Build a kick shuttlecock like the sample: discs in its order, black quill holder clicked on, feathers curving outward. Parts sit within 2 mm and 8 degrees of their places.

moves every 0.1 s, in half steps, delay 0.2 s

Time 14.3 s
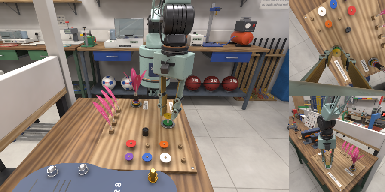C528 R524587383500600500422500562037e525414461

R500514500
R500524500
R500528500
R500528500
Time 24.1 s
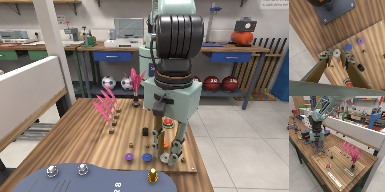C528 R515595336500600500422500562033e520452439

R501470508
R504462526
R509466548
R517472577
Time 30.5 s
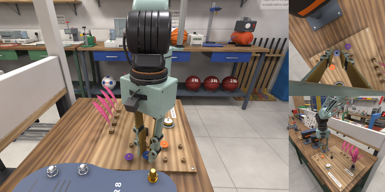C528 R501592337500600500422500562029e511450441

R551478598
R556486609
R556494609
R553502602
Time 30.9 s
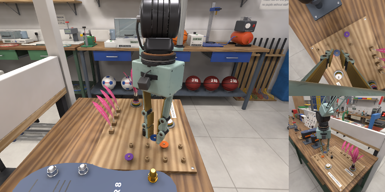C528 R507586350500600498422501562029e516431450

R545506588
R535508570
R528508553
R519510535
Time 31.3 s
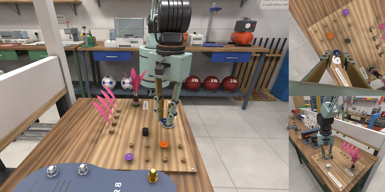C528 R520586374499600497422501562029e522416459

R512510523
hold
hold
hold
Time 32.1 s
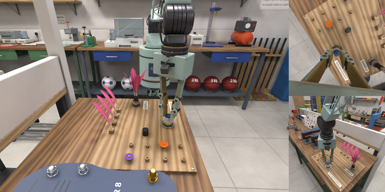C528 R524588383500600500422500562029e525414461

R500516500
R500518500
R500520500
R500516500
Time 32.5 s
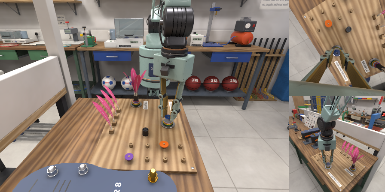C528 R524589383500600500422500562029e525415460

R500510500
hold
hold
R500500500500500500510
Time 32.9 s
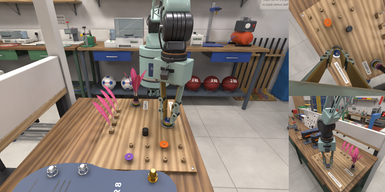C528 R524593383500600500422500562029e525417459

R500500500500500500507
hold
hold
R500498500
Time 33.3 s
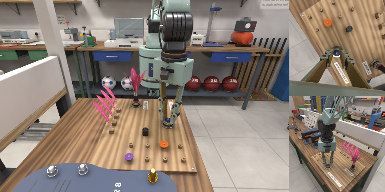C528 R524593383500600500422500562036e525417459

R500484500
R501470497
R496466484
R490472465
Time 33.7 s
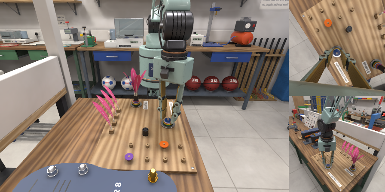C528 R524591383500600500422500562037e525416459

R483484438
R478492416
R474506405
R474514405
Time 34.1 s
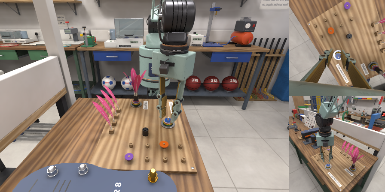C528 R522585374500600500422500562037e524416459

R479524418
R483530433
R489532457
R494532474
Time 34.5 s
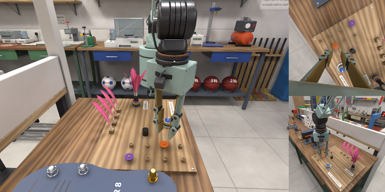C528 R517588356500600502422499562037e521431449

R498526490
R498518496
R500510500
hold
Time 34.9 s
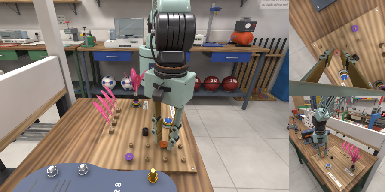C528 R516594351500600501422500562037e520439445

hold
hold
R500500500500500500484
hold
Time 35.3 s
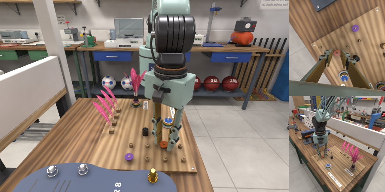C528 R516595351500600500422500562037e520439445

hold
hold
R500498500
R501484502
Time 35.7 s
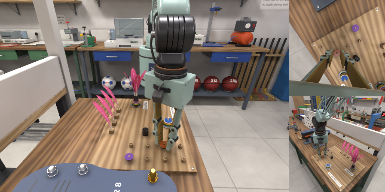C528 R516595351500600500422500562030e520439445

R500468506
R505460524
R511464543
R519472568
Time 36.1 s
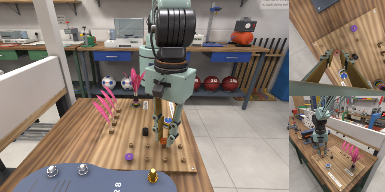C528 R516592351500600500422500562029e520436446

R524480590
R526492595
R523498588
R518506570
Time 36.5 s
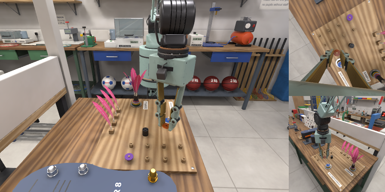C528 R520585367500600498422501562029e522422455

R514510555
R508512536
R505510522
R502504510
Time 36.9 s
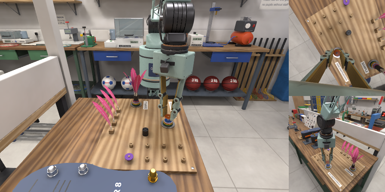C528 R524586380500600498422501562029e525414461

hold
hold
hold
R502506499
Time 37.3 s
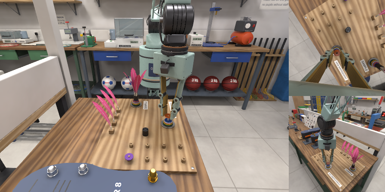C528 R524587383500600500422500562029e525413461

R503510501
R500514500
R500514500
R500516500
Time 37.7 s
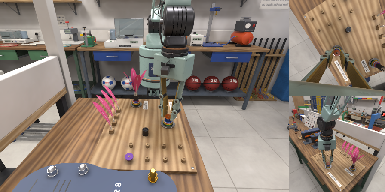C528 R524589383500600500422500562029e525414460

R500516500
hold
hold
hold
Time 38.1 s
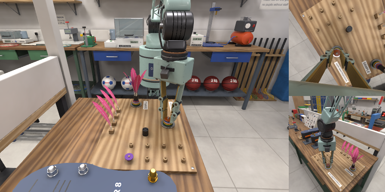C528 R524592383500600500422500562029e525416459

hold
R500502500500500500510
R500500500500500500507
hold
hold
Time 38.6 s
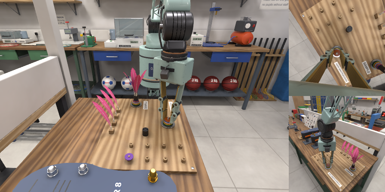C528 R524592383500600500422500562029e525416459

R500498500
R500488500
R497474497
R487472484
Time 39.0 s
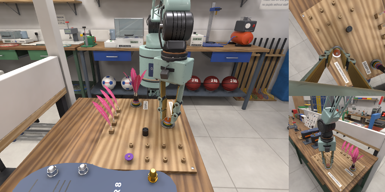C528 R524592383500600500422500562037e525416459

R474476468500500500497
R455486447
R438488428
R428498415
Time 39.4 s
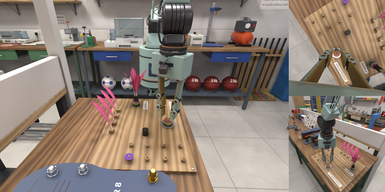C528 R523587381500600500422500562037e523415460

R427502411
R426506409
R425512412
R430516419
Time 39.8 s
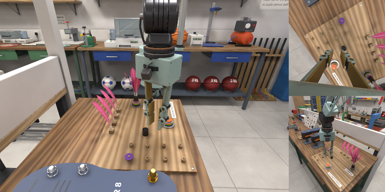C528 R508585363501600501422500562034e515425453

R437518426
R448520437
R459524448
R472528464
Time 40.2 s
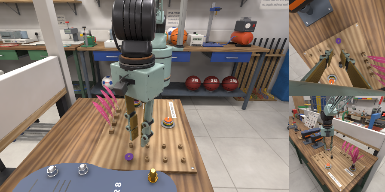C528 R493588346501600502422500562034e506442445

R483528479
R494524492
R498516496
R502508499
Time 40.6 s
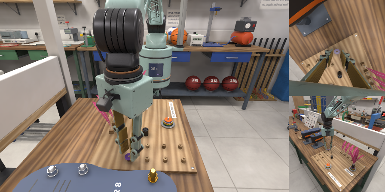C528 R486593338501600501422500562034e502454440

hold
hold
hold
R500500500500500500483
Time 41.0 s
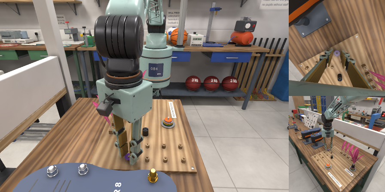C528 R486595337500600500422500562034e502454440

hold
hold
hold
R501498502
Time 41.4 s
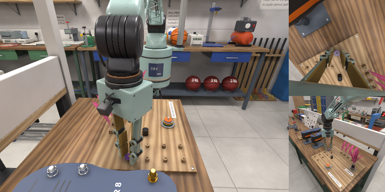C528 R486595337500600500422500562027e502454440

R501486502
R505470507
R517464519
R532468536
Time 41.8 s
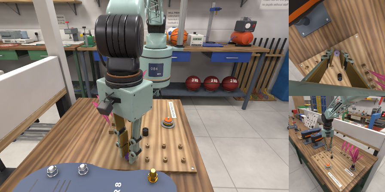C528 R486595337500600500422500562026e502453440

R550474559
R565478579
R573484589
R577490592
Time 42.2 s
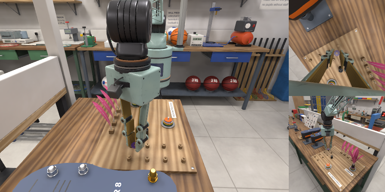C528 R491588343500600499422501562026e506440446

R577498592
R572502587
R563504576
R555506566
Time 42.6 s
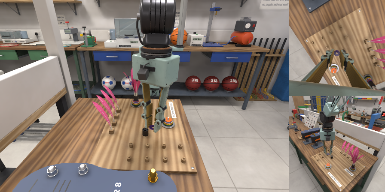C528 R509585364499600497422501562026e516422455

R545506553
R535508544
R525508529
R513508516
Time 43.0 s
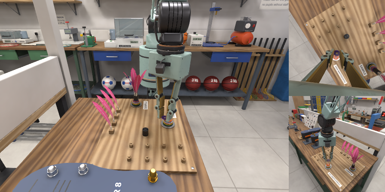C528 R521586379499600498422501562026e523414460

R505506507
hold
hold
R500504500
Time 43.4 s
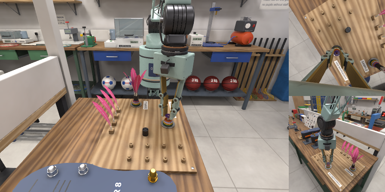C528 R524588383500600500422500562026e525414461

R500508500
R502512499
R502512499
R500512500
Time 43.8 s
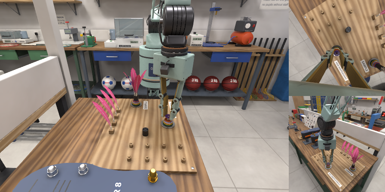C528 R524589383500600500422500562026e525414460

R500512500
hold
R500502500
hold
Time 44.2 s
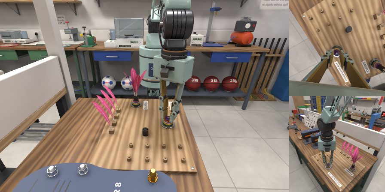C528 R524591383500600500422500562026e525416459

hold
R500500500500500500510
R500500500500500500506
hold
hold
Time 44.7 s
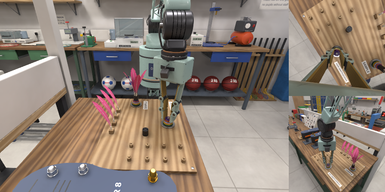C528 R524591383500600500422500562026e525416459

R500498500500498500508
R497486499
R491472495500496500500
R476468484500486500500
